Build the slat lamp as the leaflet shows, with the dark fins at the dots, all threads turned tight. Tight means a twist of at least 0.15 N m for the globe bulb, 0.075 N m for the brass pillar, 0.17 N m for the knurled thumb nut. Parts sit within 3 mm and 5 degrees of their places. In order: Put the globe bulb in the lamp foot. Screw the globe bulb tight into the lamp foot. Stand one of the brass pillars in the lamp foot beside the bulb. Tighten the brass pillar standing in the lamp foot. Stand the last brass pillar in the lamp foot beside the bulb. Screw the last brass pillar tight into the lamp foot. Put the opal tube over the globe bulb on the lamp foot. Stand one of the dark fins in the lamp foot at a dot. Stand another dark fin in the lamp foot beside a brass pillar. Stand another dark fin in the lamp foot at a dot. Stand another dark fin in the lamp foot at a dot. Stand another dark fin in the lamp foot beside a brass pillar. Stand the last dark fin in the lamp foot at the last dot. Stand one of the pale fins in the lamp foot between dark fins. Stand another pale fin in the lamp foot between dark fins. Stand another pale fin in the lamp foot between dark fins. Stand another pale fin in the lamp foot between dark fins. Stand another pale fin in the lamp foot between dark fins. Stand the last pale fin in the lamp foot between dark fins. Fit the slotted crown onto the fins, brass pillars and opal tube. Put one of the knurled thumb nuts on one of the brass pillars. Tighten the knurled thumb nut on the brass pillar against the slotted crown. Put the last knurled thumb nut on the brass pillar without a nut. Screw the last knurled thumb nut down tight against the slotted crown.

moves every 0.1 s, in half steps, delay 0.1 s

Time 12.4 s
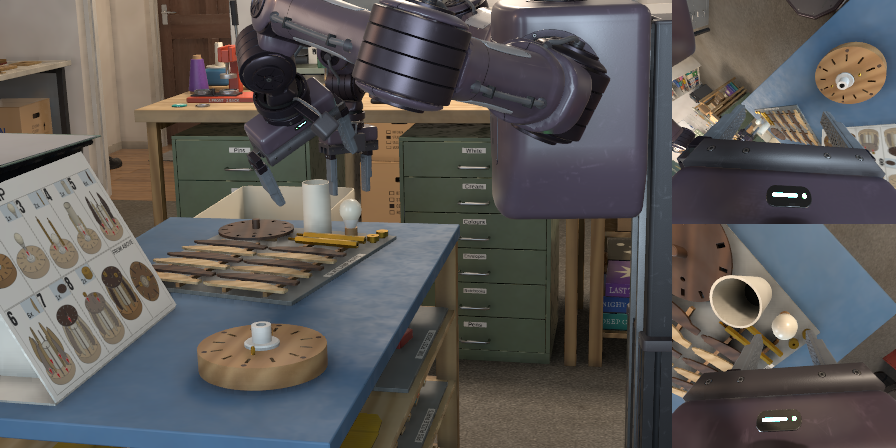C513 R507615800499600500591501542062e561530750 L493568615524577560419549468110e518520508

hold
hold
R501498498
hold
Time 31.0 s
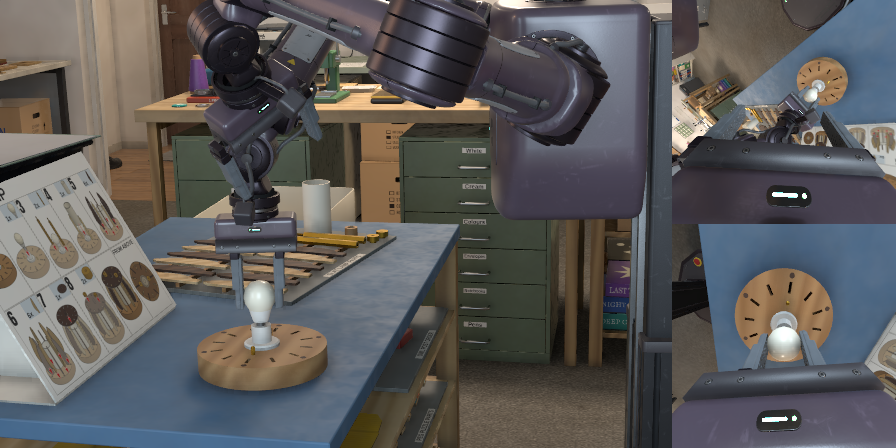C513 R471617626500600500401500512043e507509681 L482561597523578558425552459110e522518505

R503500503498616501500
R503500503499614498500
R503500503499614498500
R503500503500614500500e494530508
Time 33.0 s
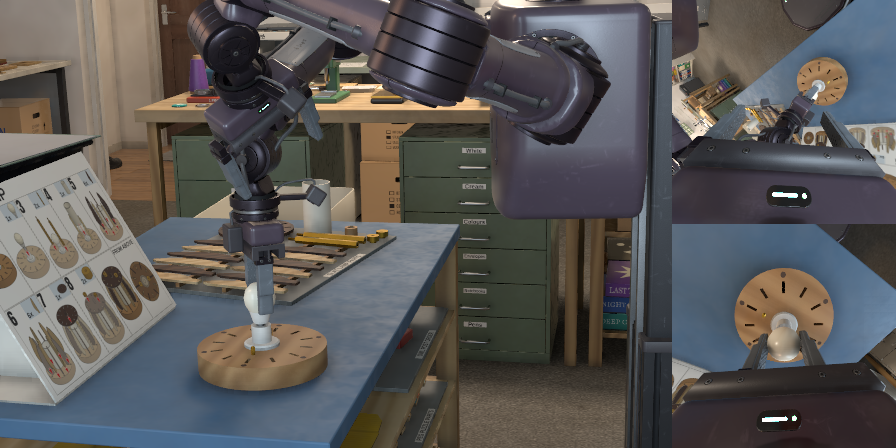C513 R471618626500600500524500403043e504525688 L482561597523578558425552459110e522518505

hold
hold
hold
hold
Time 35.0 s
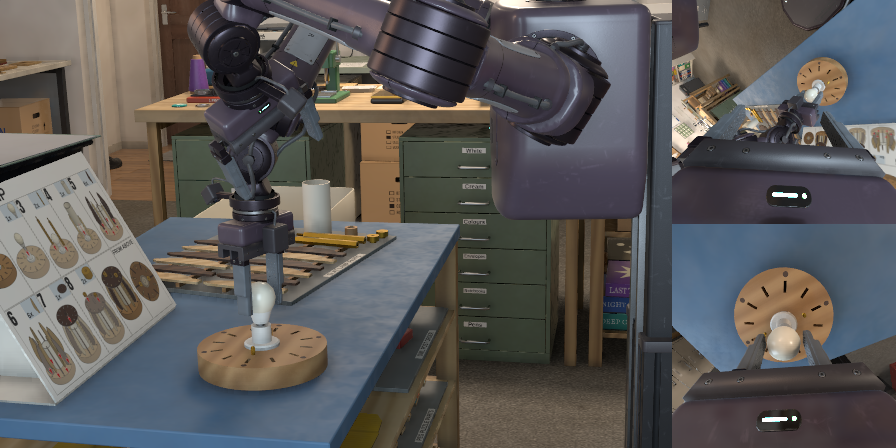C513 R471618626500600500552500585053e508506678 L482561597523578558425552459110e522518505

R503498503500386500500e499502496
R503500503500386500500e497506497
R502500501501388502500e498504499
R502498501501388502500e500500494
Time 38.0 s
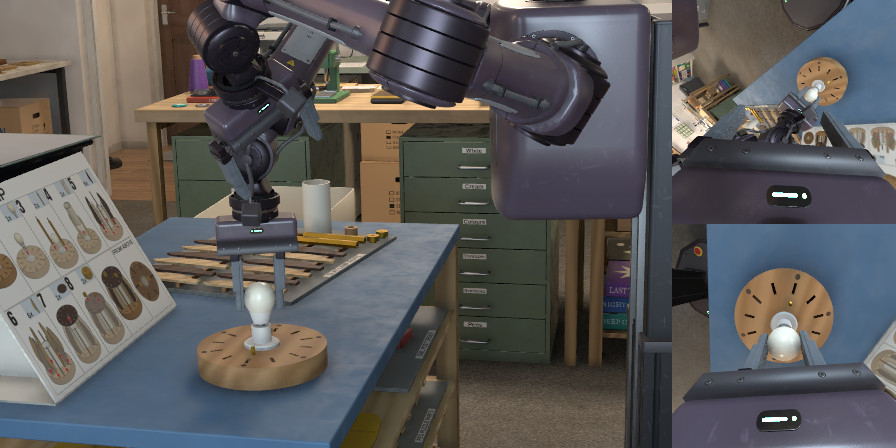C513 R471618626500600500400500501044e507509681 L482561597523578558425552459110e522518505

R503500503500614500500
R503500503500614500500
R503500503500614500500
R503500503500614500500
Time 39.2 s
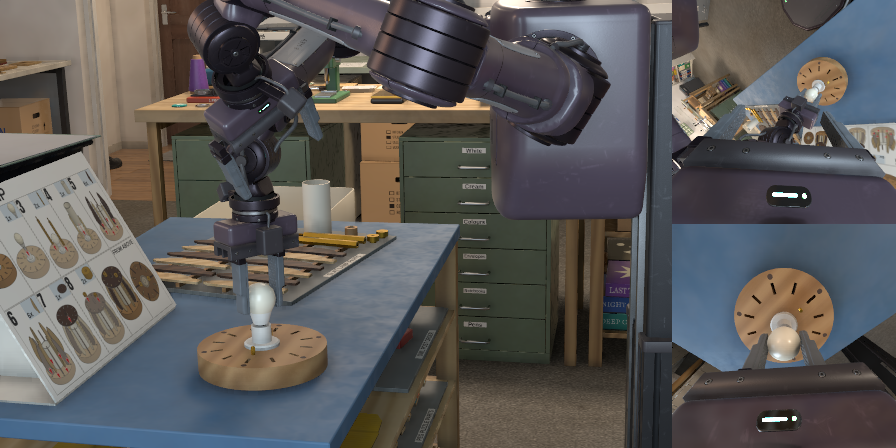C513 R471618626500600500587500548044e504523688 L482561597523578558425552459110e522518505

R503500503500612500500e499502498
R503500503500614500500e499504496
R503500503500614500500e499500498
R503500503500614500500e499502496
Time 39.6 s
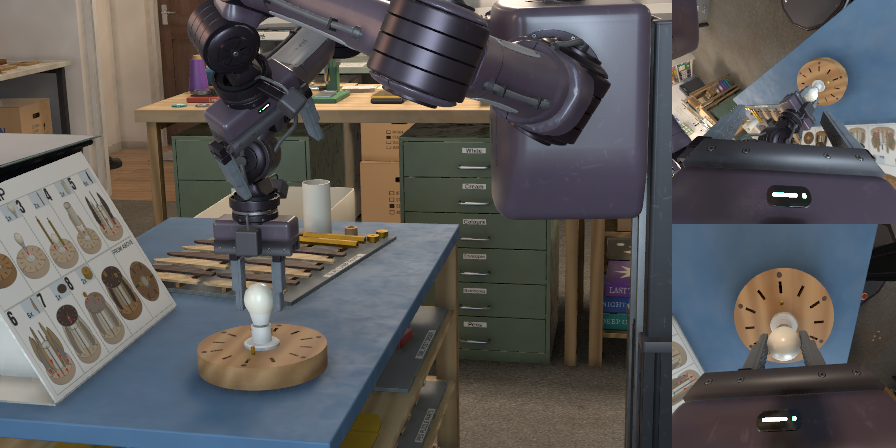C513 R471618626500600500593500464044e504523688 L482561597523578558425552459110e522518505

R503500503500612500500e499502498
R503500503500614500500e498512501
R503500503500606500510
R503500503500564500500
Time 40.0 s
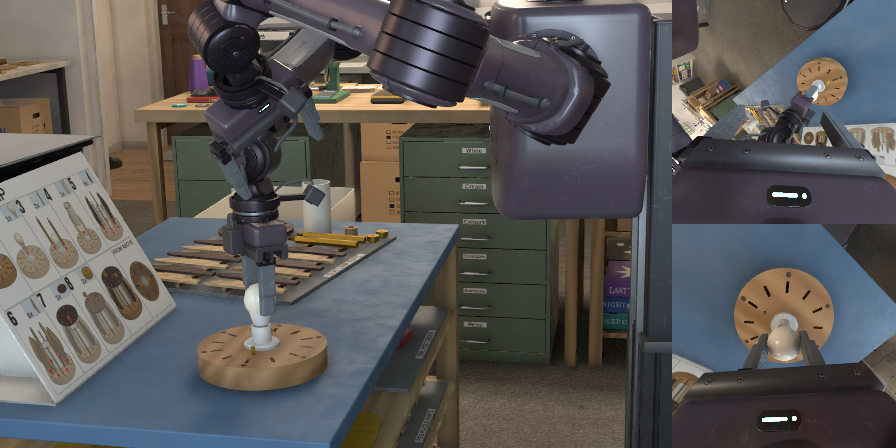C513 R471618626500600500533500406044e504524688 L482561597523578558425552459110e522518505

R503500503500522500500
hold
R502498499
hold
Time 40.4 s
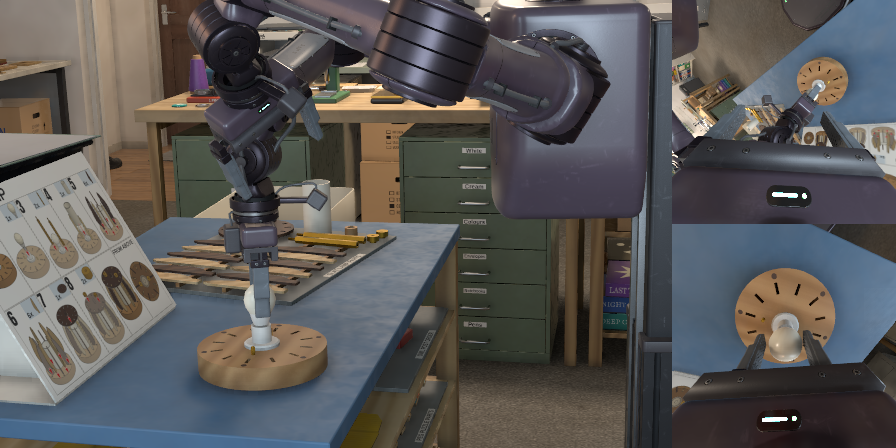C513 R471618626500600500515500401054e503527689 L482561597523578557425552459110e522518505

hold
hold
hold
R502498501500452500500e502482493
R502498501500406500500
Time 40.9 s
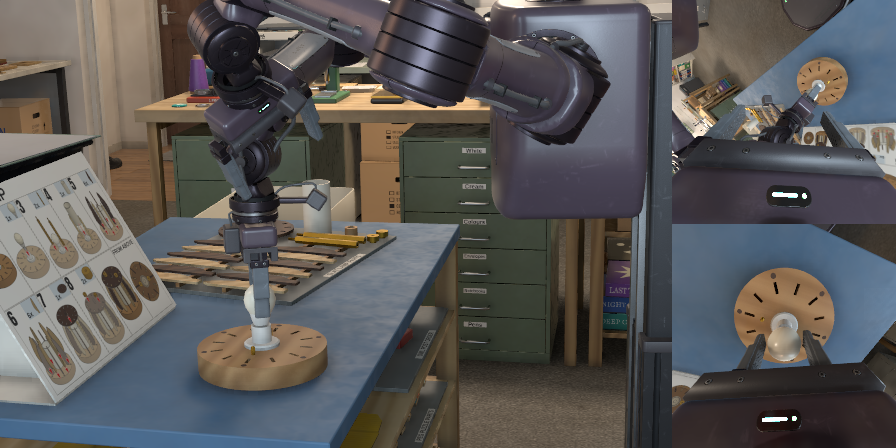C513 R471618626500600500515500401054e503527689 L482561597523578558425552459110e522518505

R502498501500390500500
R502498501500390500500e504470486
R502498501498390501500
R502498501498388501500
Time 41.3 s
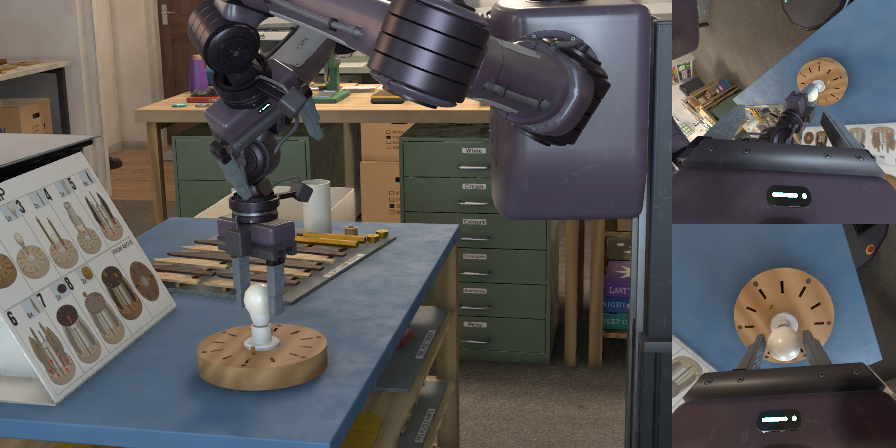C513 R471618626500600500580500441054e504520686 L482561597523578558425552459110e522518505

R502498501501390502500e506470479
R502498501501390502500
R502498501500390500500
R502498501500390500500e509468474
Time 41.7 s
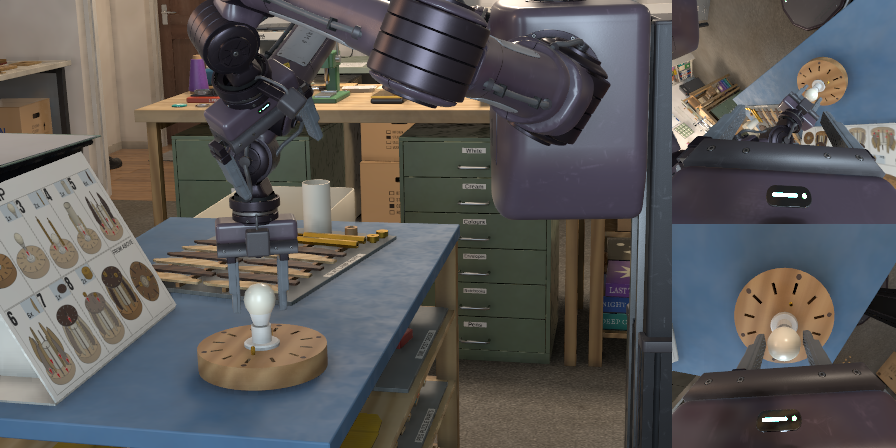C513 R471618626500600500598500522054e506513683 L482561597523578558425552459110e522518505

R502498501500390500500
R503498503500390500500
R503500503498390501500
R502498501499390502500e505490488
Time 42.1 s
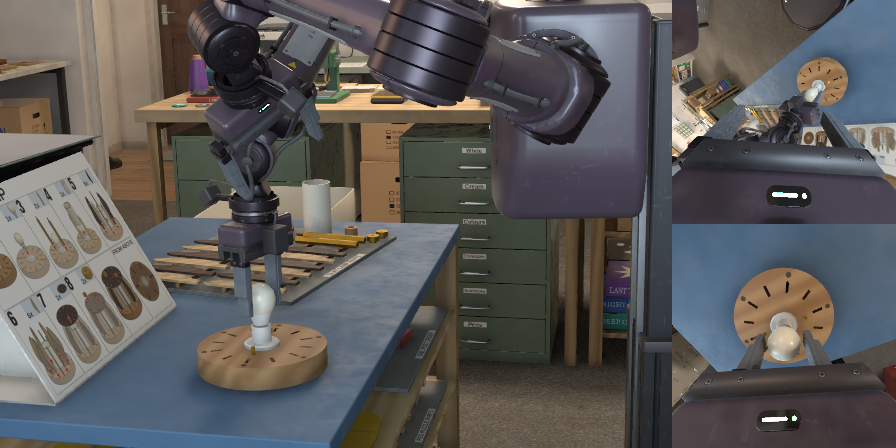C513 R471618626500600500548500588054e508506678 L482561597523578558425552459110e522518505

R502498501501388502500e501502496
R502498501500388500500e498506499
R502498501500390500500e498504499
R502498501500398500481e499502496
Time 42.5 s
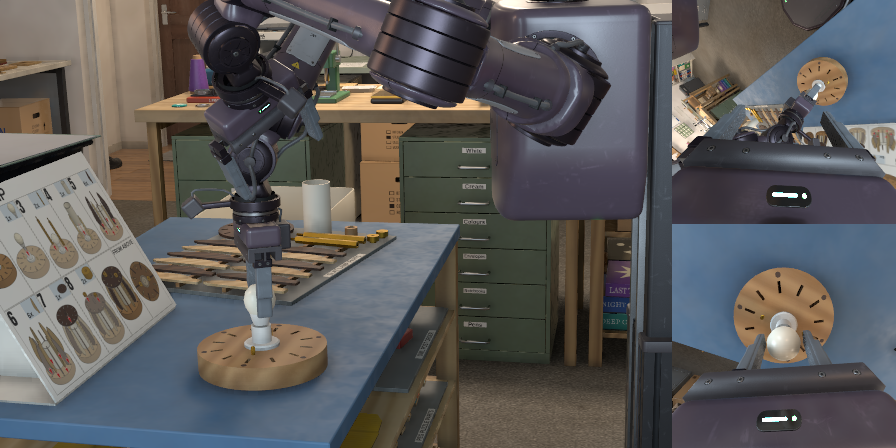C513 R471618626500600500465500594054e509505677 L482561597523578558425552459110e522518505

R502500501500436500500
hold
hold
hold
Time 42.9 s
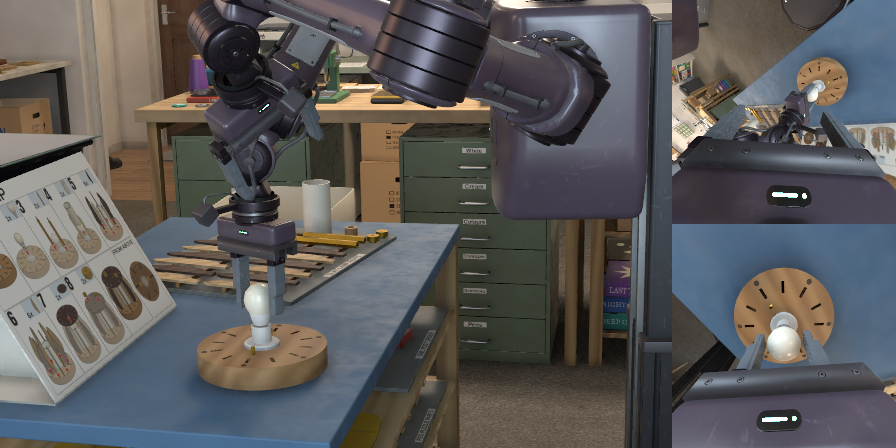C513 R471618626500600500425500566054e509504676 L482561597523578558425552459110e522518505

hold
hold
hold
R503500503500542500500
R503500503500586500500
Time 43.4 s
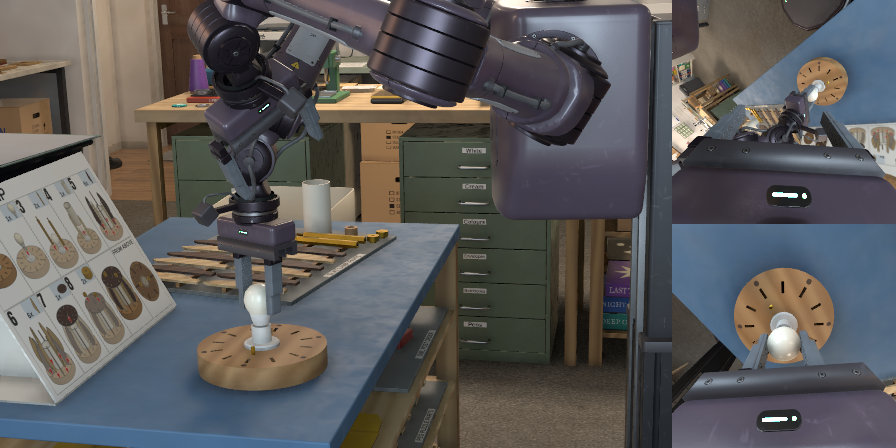C513 R471618626500600500425500566043e509504677 L482561597523578558425552459110e522518505

R503500503500600500500
R502500501500600500500
R502500501500600500500
R502500501500602500500
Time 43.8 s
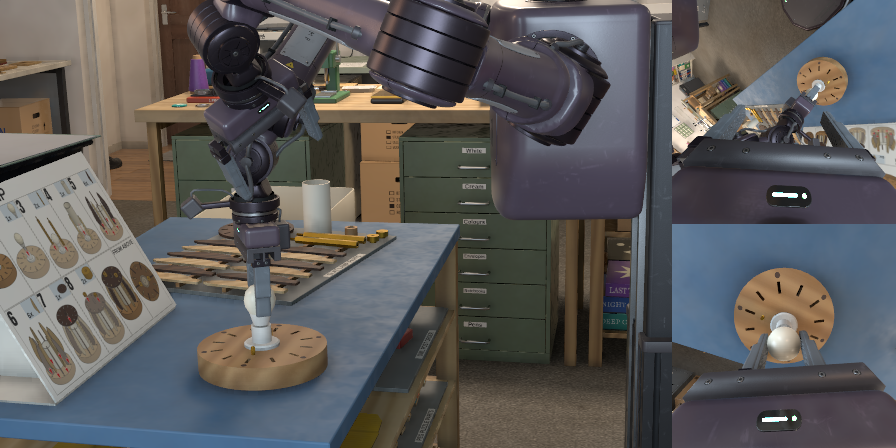C513 R471618626500600500486500599043e507511681 L482561597523578558425552459110e522518505

R502500501500602500500
R502500501500600500500e493528510
R502500501500600500500
R502500501500600500500
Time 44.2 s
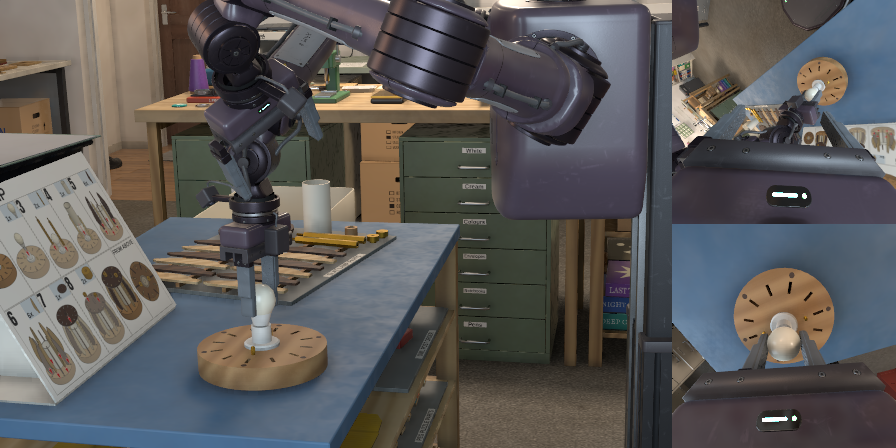C513 R471618626500600500560500580043e505518685 L482561597523578558425552459110e522518505

R502500501498602501500
R502500501498602501500e497520505
R502500501500600500500e499502498
R502500501500594500500
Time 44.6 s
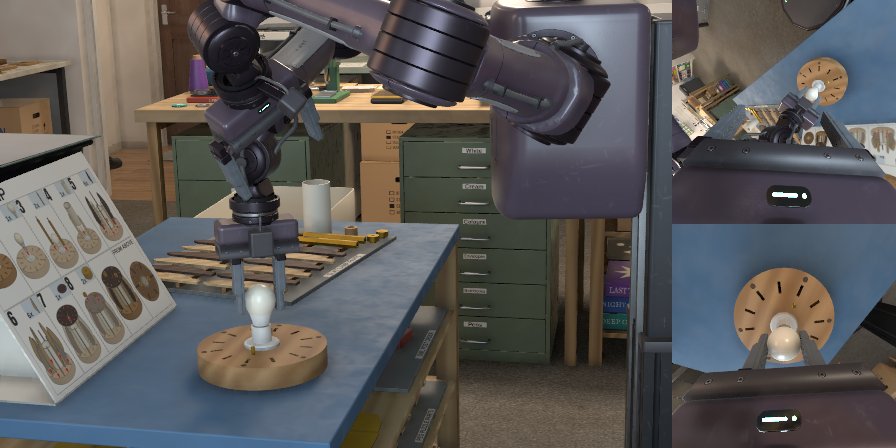C513 R471619626500600500599500515043e504523688 L482561597523578558425552459110e522518505

R502500501500572500500e499502498
R502502501500546500500e501492496
R502502501500534500500
R502502501500532500500
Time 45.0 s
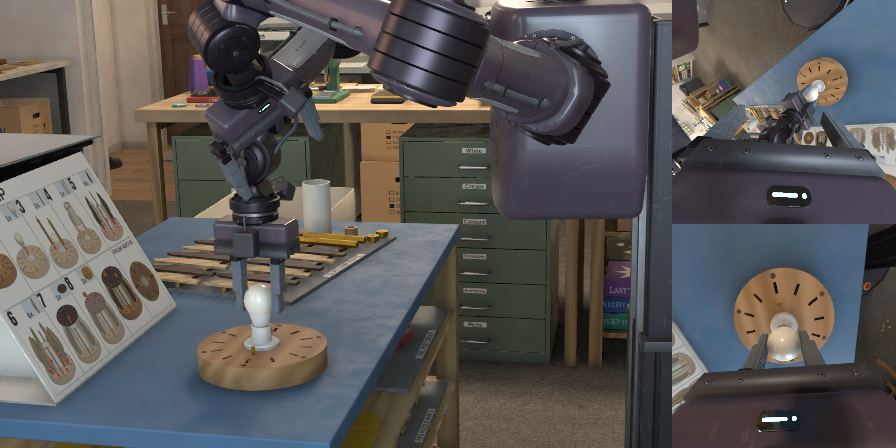C513 R471619626500600500592500461043e504523687 L482561597523578558425552459110e522518505

R502502501500532500500
R502502501500532500500e499506498
R502502501498532501500e501494496
R502502501500532500500e501492496
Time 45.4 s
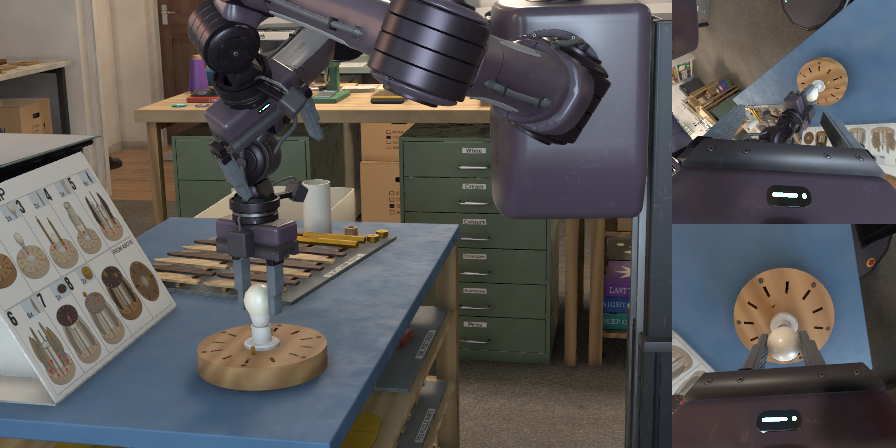C513 R471619626500600500580500440043e504524688 L482561597523578558425552459110e522518505

R502502501500532500500
R502502501500532500500
R503502503500528500500
R505502503500522500500
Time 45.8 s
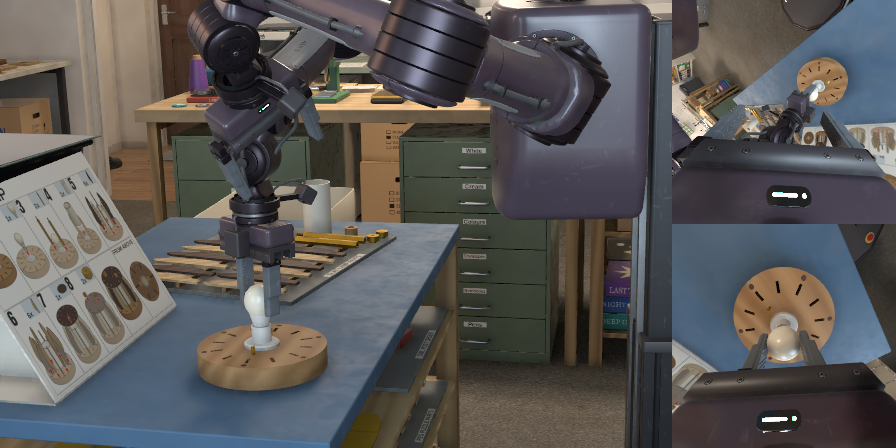C513 R471619626500600500564500424044e504524687 L482561597523578558425552459110e522518505

R505502503500516500500
R502502501500512500500
R502502501e499502496
Re499500496
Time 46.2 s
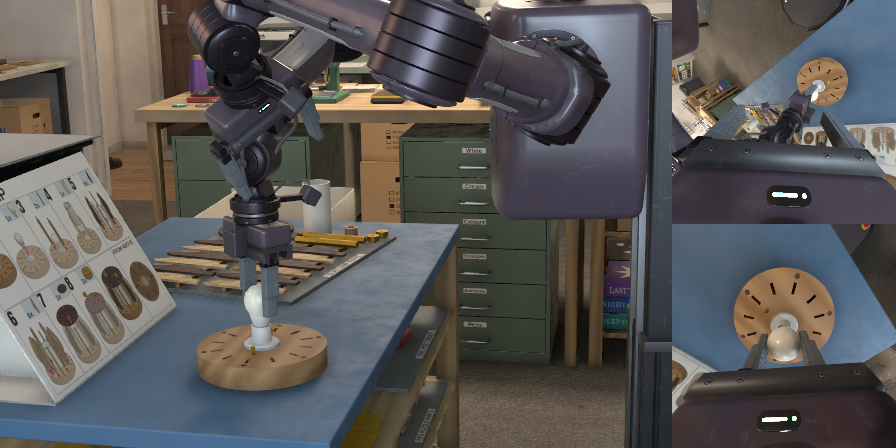C513 R471619626500600500556500417043e503525688 L482561597523578558425552459110e522518505

hold
hold
hold
R502498501500500500500
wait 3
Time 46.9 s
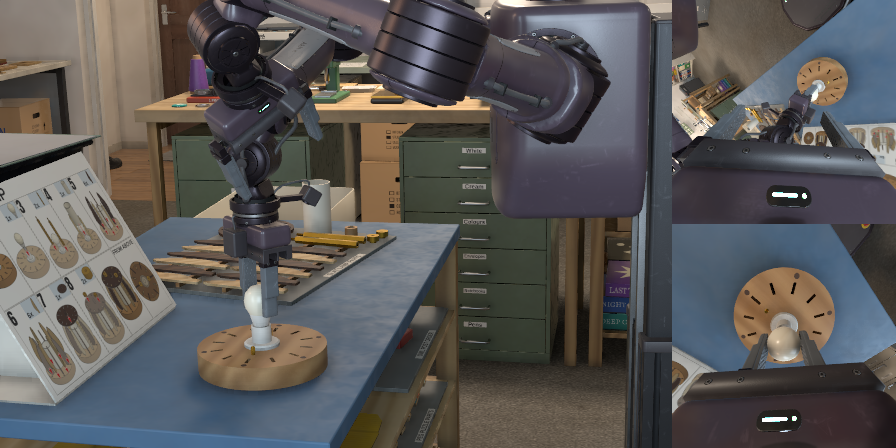C513 R471619626500600500556500417043e504524688 L482561597523578558425552459110e522518505

R502498501500500500512
hold
hold
hold
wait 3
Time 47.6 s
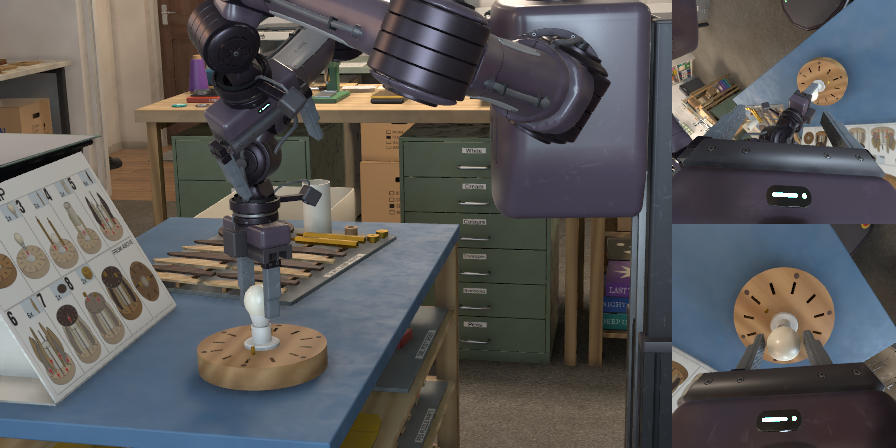C513 R471619626500600500556500417055e503524687 L482561597523578558425552459110e522518505

R503494503498502501500e501492496
R503484503498504501500e503480497
R503468503e505472496
R504456507500498500500e507470502
